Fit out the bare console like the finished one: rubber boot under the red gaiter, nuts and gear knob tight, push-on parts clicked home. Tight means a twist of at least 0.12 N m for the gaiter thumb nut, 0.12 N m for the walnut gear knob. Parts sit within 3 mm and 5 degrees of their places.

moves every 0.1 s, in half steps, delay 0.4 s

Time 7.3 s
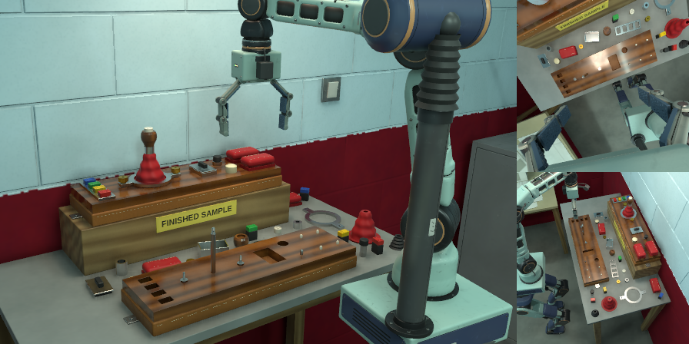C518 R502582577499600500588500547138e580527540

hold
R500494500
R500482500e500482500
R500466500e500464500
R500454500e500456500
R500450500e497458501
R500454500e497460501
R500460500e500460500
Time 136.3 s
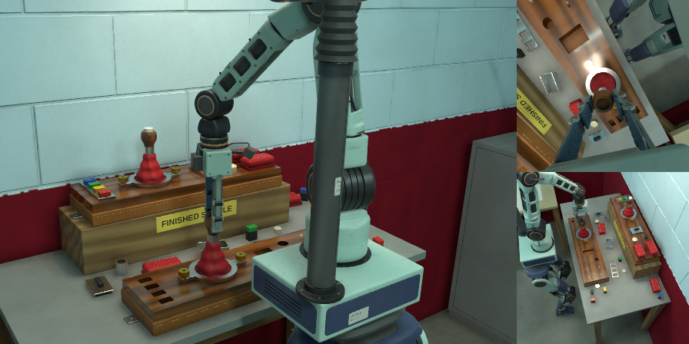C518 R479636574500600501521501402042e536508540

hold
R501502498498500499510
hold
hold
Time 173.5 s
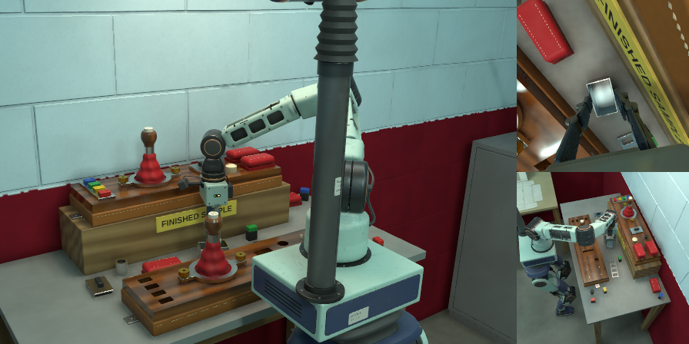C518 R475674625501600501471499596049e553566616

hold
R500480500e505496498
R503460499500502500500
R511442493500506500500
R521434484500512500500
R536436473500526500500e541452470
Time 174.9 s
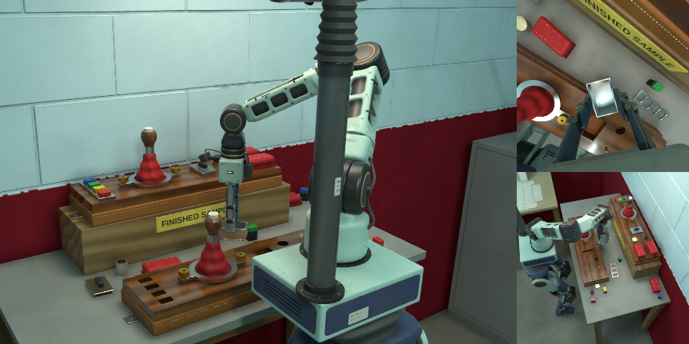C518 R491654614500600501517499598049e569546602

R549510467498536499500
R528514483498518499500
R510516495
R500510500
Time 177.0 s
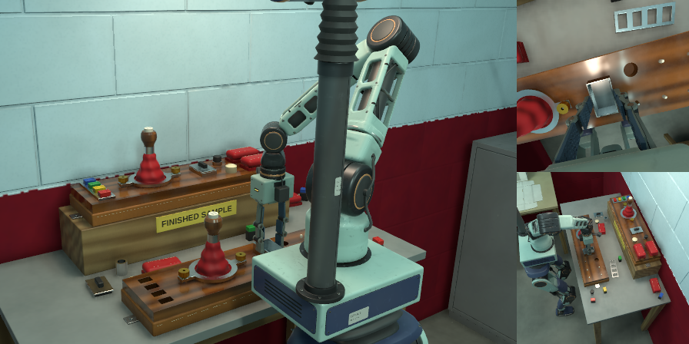C518 R514662598500600501581499559049e577532585

R500500500
hold
R500500500500500500510
R500500500500500500509
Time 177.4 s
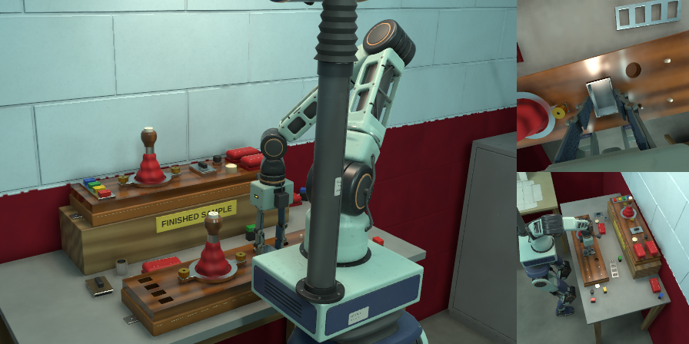C518 R514665598500600501581499559049e576534588

hold
hold
R500498500
R500484500
R500472504
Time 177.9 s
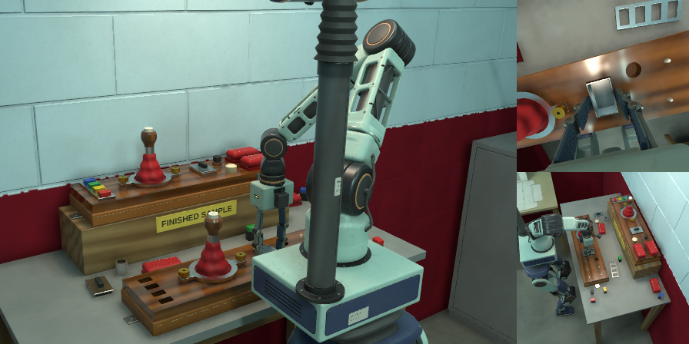C518 R514665598501600501581499559058e576534588

R502472522500490500500
R507480543500476500500
R510490570500454500500e541540522
R514496588500432500503e544560536
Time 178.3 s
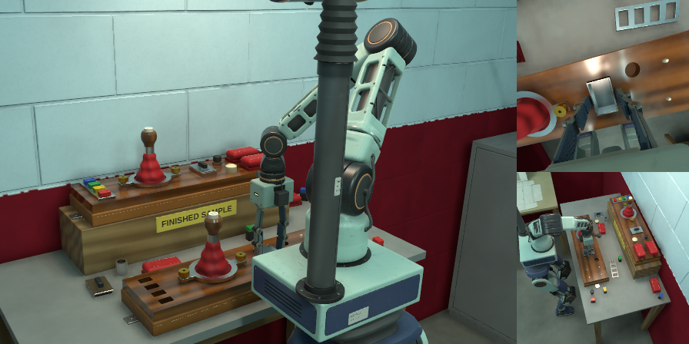C518 R514663598500600501581499559058e576533587

R514502595500420500500e540564536
R515504593501414498500e530562535
R514504590503412499500e522560532
R514504590503414499500e516558532
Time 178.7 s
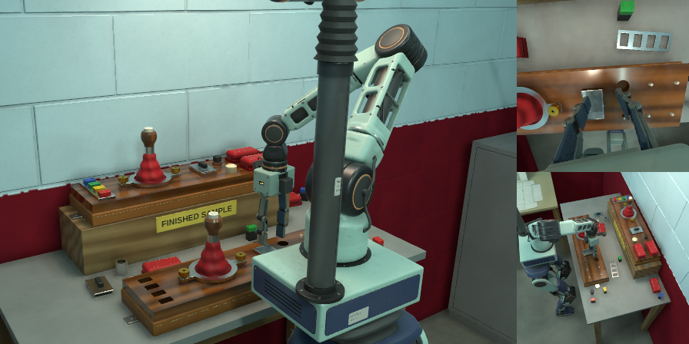C518 R516659609500600500563500577058e582536587

R515510593503416499500e509558533
R515516593502424501500e501556532
R512526577502444501500e496550528
R508534554503466499500e491540524
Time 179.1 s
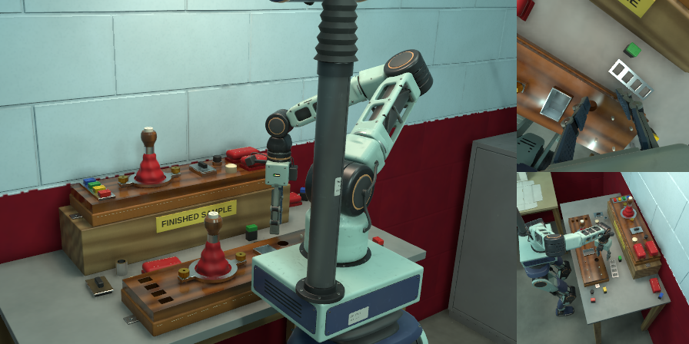C518 R519660629500600500504500600061e590551595

R502530529503484499500
R500522511503494499500
hold
hold
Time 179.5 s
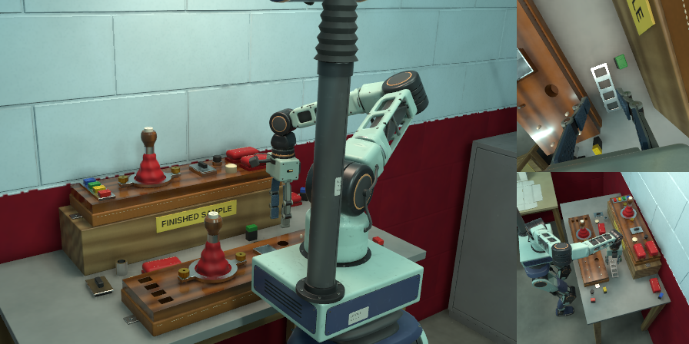C518 R522664647500600499456501590061e591564602

hold
hold
hold
R499516497
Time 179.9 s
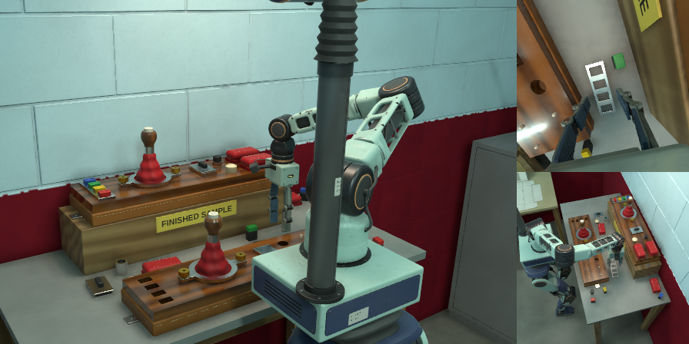C518 R522668650501600500452501588061e590567604

R500532496
R500546496
R499548497e500530511
R498538499
R500524500
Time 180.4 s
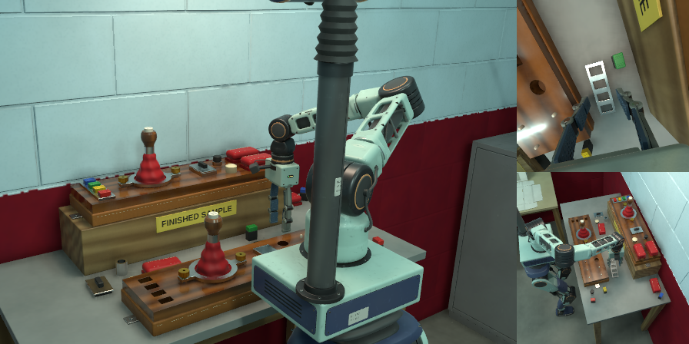C518 R522669650501600500452500588061e590568604

R500510500
hold
hold
R500500500500500500476
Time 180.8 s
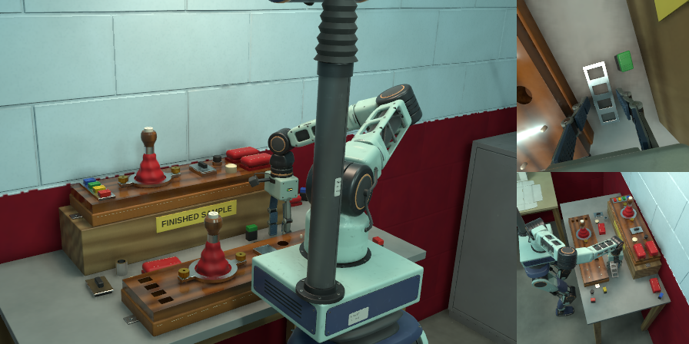C518 R522679649501600500452500588061e589573607

hold
hold
hold
hold
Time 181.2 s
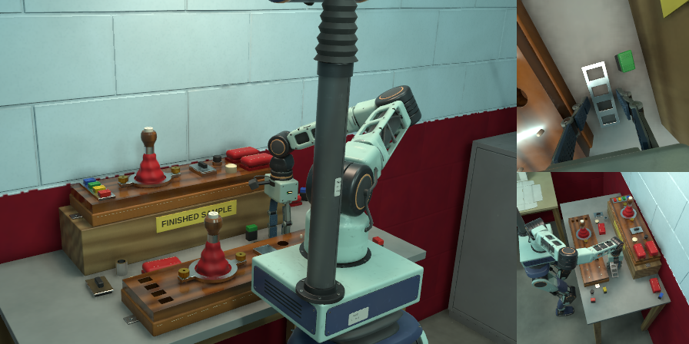C518 R522680649501600500452500588061e589573607

hold
hold
hold
R500500500500500500490
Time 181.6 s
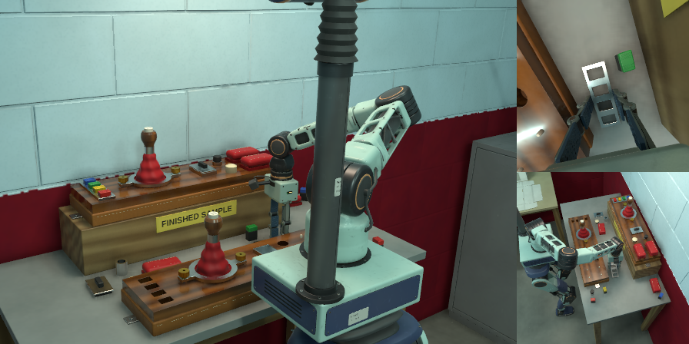C518 R522680649501600500452500588045e589573607

hold
hold
hold
hold
R497478497
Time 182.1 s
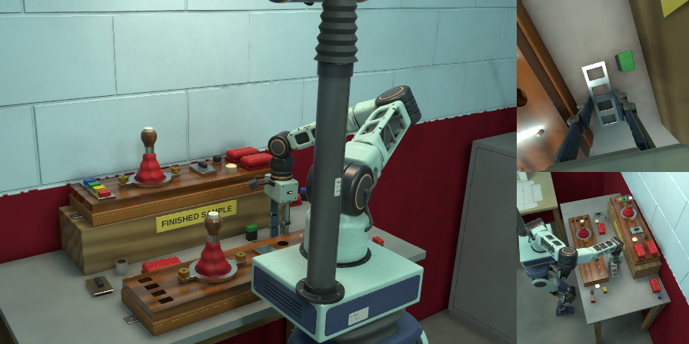C518 R522680649501600500452500588045e589573607

R493454491500502500500
R478432473500506500500e499458485
R460422451500512500500e491448484
R443418436500520500500e475440487
R428420429498528499500e463440491
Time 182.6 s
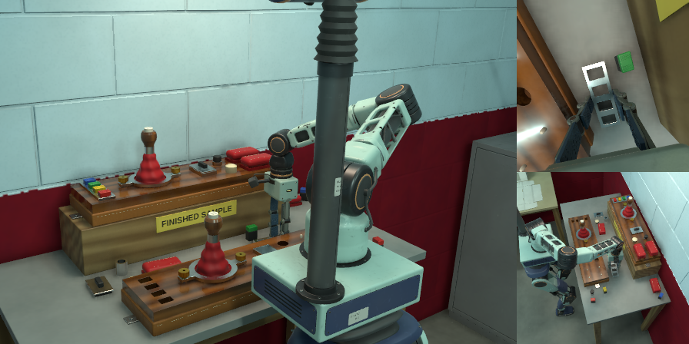C518 R522677649501600500452500588045e589572607

R421426426497532501500e453444493
R416432426497534501500e445446493
R415436424497538501500e439446492
R413438423498542499500e434446488
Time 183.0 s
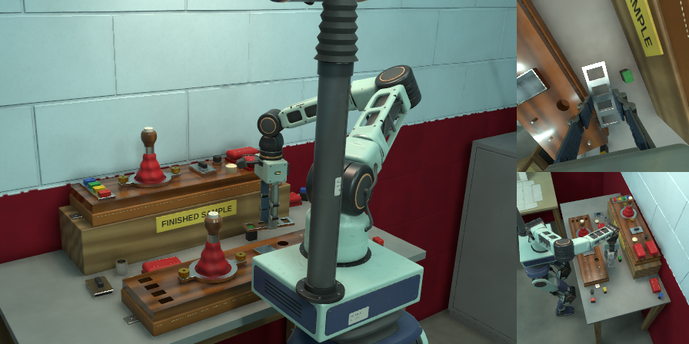C518 R512660637501600501463499593045e587561603

R418440421498544499500e434446482
R422438418497546501500e437446475
R426436413499548502500e440444467
R433438409500548500500e442446461
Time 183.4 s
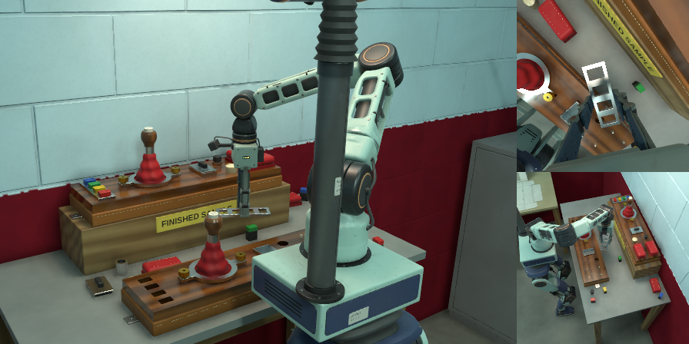C518 R493645621501600501490499600045e575548601

R439440405498548499500
R443440400497546501500
R446444397499544502500
R450452392499544502500e452458440
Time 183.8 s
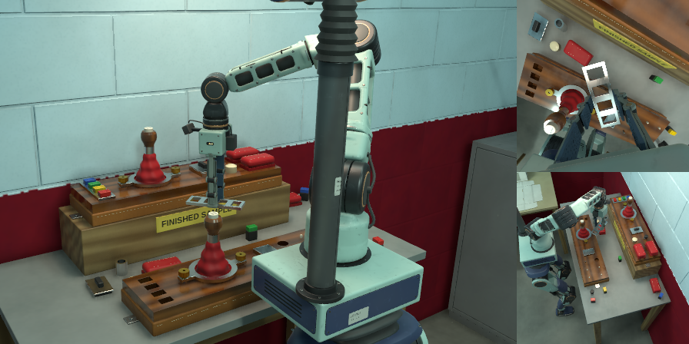C518 R476632603501600501526499597045e560535595

R449474390498542499500e447468448
R450500394498538499500e436478455
R450536409497530501500e431492474
R457568426497522501500e427510496
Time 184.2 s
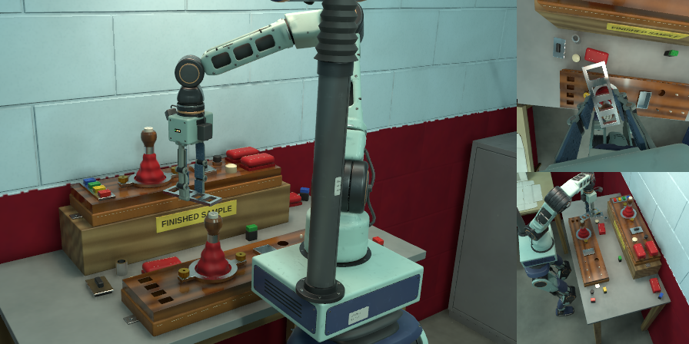C518 R464619581501600501557499582045e548523583

R466598447497516501500e422524514
R475618463499510502500e419536523
R483624477e422542527
R490622486499502502500e427546524
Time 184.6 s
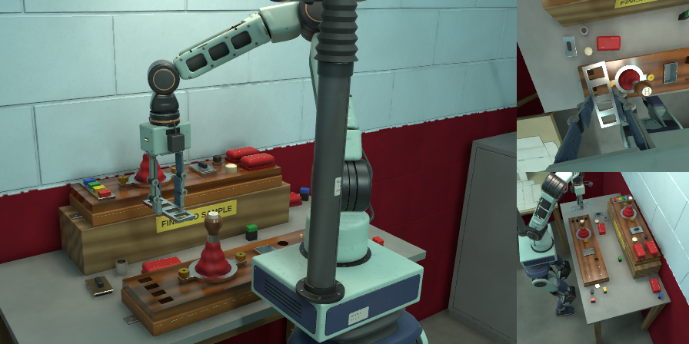C518 R453622559502600500576499564045e534518573

R496604494e439542520
R501582498e454536515
R502554501
R502530501
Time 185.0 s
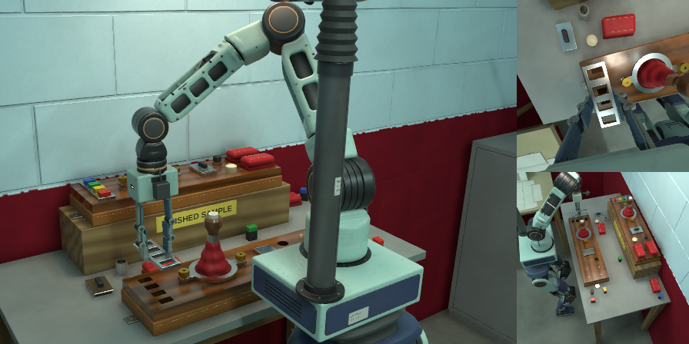C518 R448647551502600500581499559045e516525577

R502512501
R500504500
hold
hold
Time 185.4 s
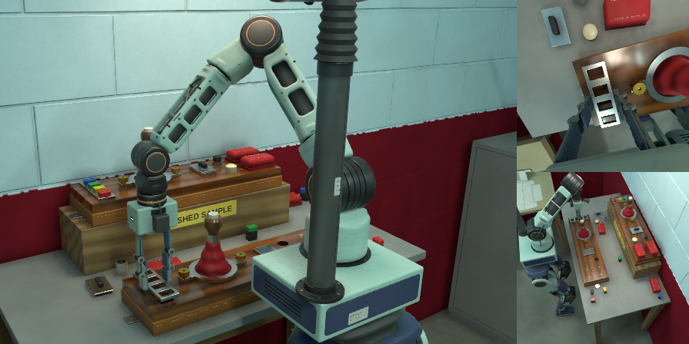C518 R448663551501600500581499559045e505533580

hold
R499500504500502500500
R495502507
R496506505
R499510502
hold
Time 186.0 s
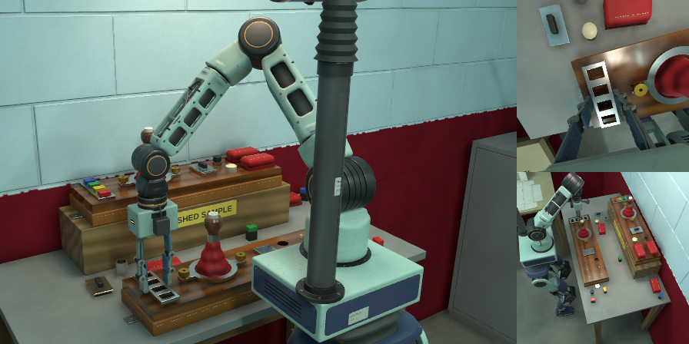C518 R448664551501600500581499559045e504534580

hold
R500502500
hold
hold
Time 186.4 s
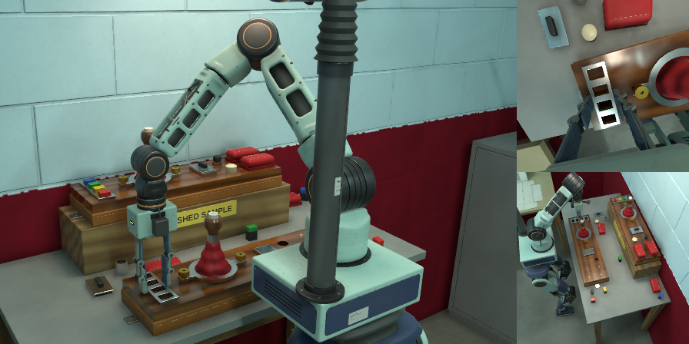C518 R447665552501600500581499558045e503534580

R500500500
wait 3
R500500500500500500510
R500500500500500500509
hold
hold
R499494502
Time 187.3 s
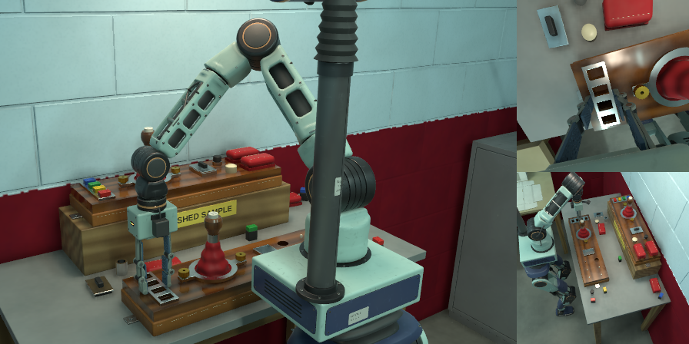C518 R447665552501600500581499558045e503534580

R499480504500502500500
R491470512500506500500
R480472531500516500500
R465482553500532500497
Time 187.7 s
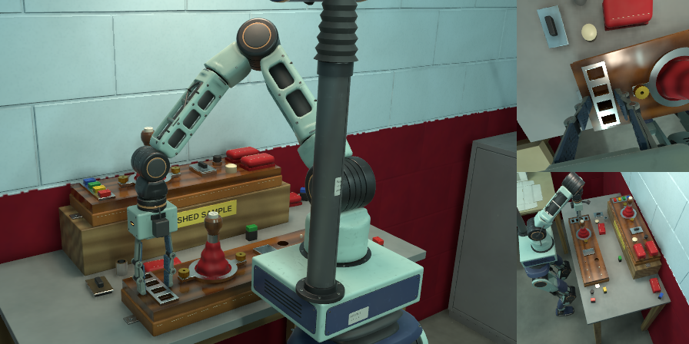C518 R447665552501600500581499558054e503534580

R451496576500554500500e492518516
R442510587502566501500e480528520
R442520587502566501500
R450528577502556501500
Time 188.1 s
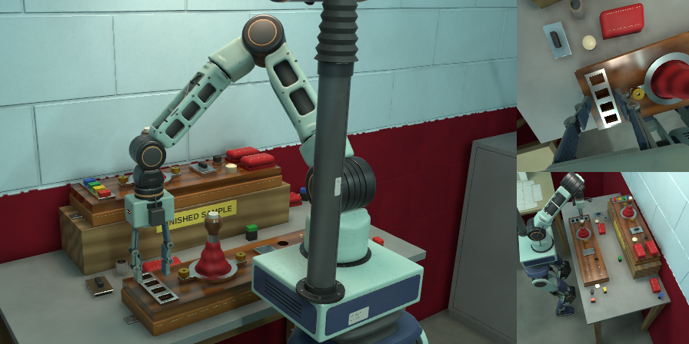C518 R444659557501600500586500551053e506532580

R463534559502538501500
R476536536502520501500
R488530515501508503500
R497518503
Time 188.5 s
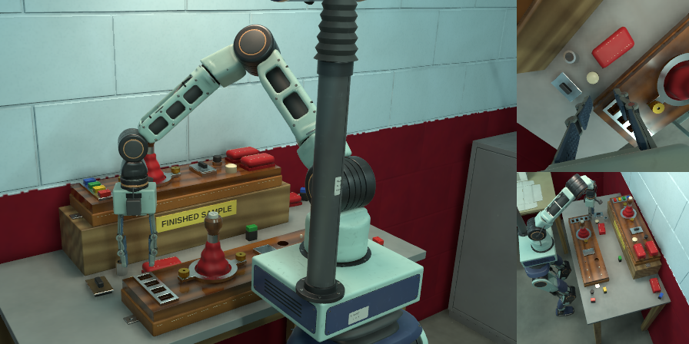C518 R432662575501600500600499506051e502538584

hold
hold
R500500500
hold
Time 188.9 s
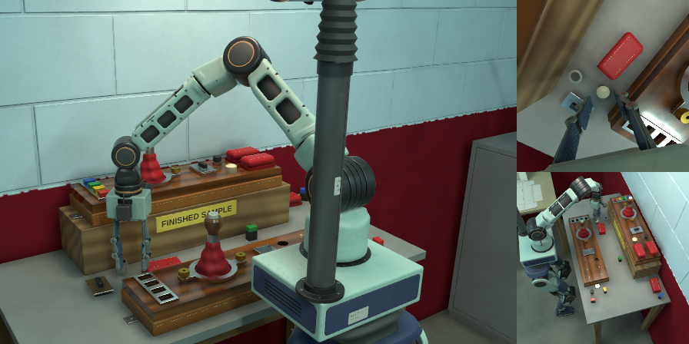C518 R428669582500600500600500492051e497545586

hold
R500514500
R500528500e491518507
R500536500e488522508
R502538501e485522507
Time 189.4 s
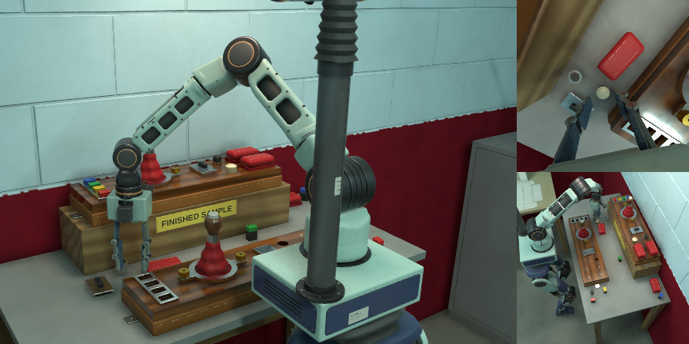C518 R428669582500600501600500492051e497545586

R500530500e488518504
R501520498
hold
hold
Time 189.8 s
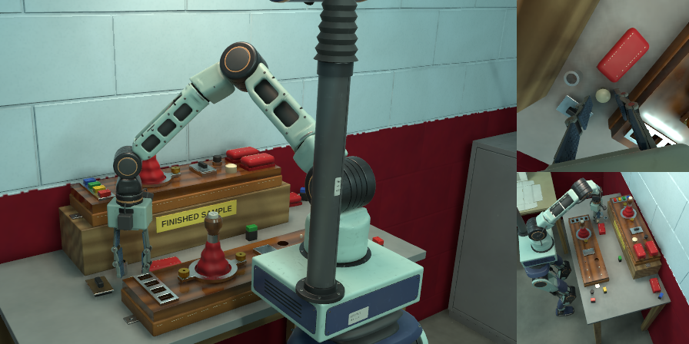C518 R428675582500600501600500492051e495548587

hold
R500500500501500498474
hold
R500500500500500500500
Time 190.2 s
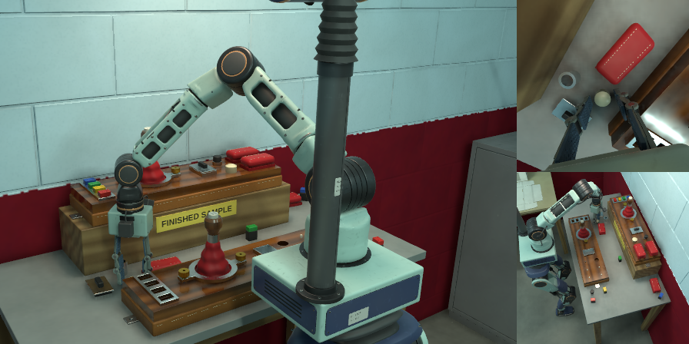C518 R428679582500600501600500492051e493550588

hold
hold
hold
hold
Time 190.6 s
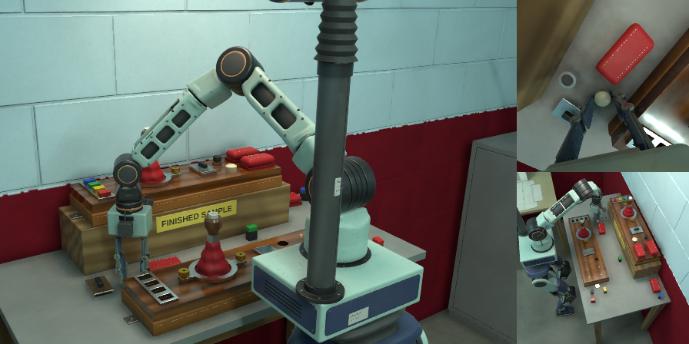C518 R428679582501600501600500492034e493550588

hold
R500500500500500500490
hold
hold
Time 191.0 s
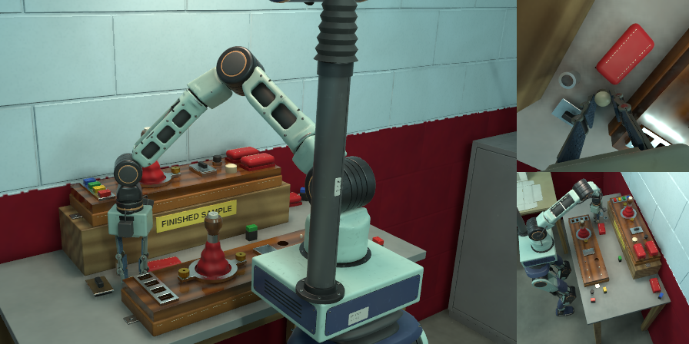C518 R428679582500600501600500492032e493550588

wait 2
R500480500
R506458502
R526438505
R548428509500498500500
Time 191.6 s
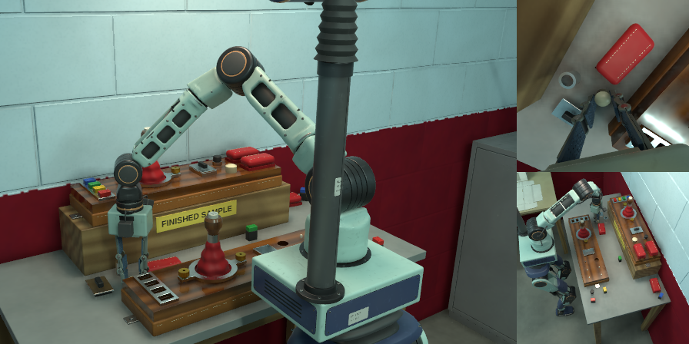C518 R428679582500600501600500492032e493550588

R578434514e580438498
R602446519498496499500
R617462524498494499500
R621472524499494497500
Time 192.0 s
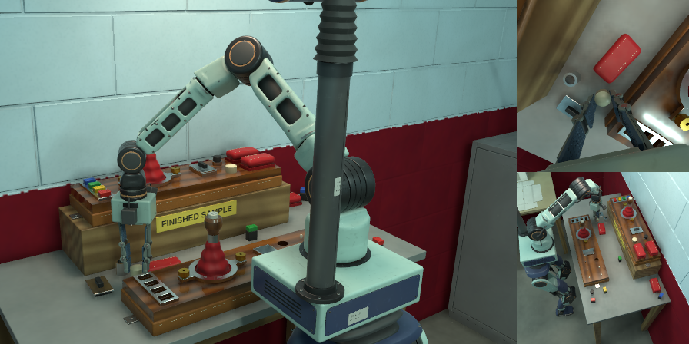C518 R432668582500600501600500492032e498544586

R622482522499494497500e589454479
R624488522501492498500e587462477
R626490523501492498500
R626490523499494497500
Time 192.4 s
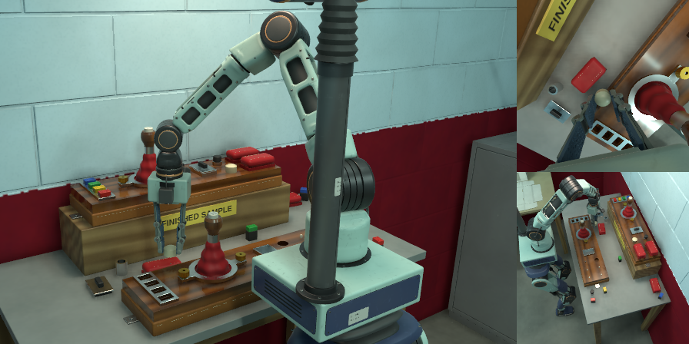C518 R455658587499600501600501496032e517530584

R623490524499494497500
R623492524500492500500
R623492524501492498500e567480450
R623494524501494498500
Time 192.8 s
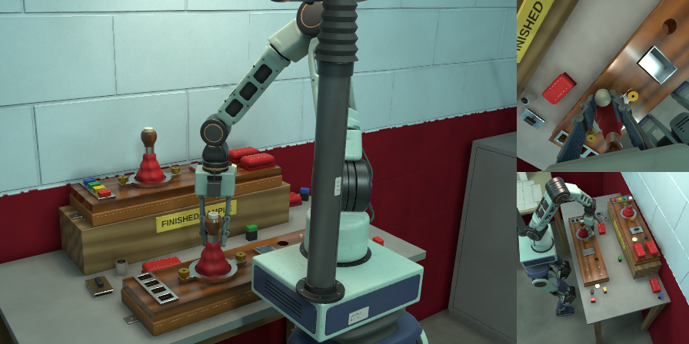C518 R482655591499600501600501501032e537520578

R621500525501496498500
R615504523501496498500
R594512518
R570520513501498498500
